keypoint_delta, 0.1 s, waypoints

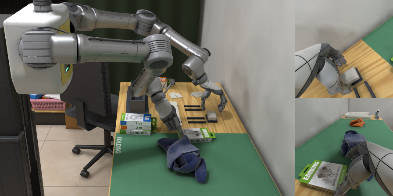R 162 763 1314, 57 82 1, 2 0 -100, 71, tips 9 -8 134, 16 111 135, 7 47 80, -10 44 72. L 324 751 1482, 0 100 0, -100 0 -1, 62, tips 12 -12 134, 25 -90 136, 6 -90 135, -11 -90 131. Base. Camera 1636, 1 43 90, 100 -2 0

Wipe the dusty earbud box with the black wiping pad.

R500502499499499508499502499t500500500i500500501m500500500r500500500 L500500499495500501504500501t500500500i500500500m500501500r500500500 B500499500
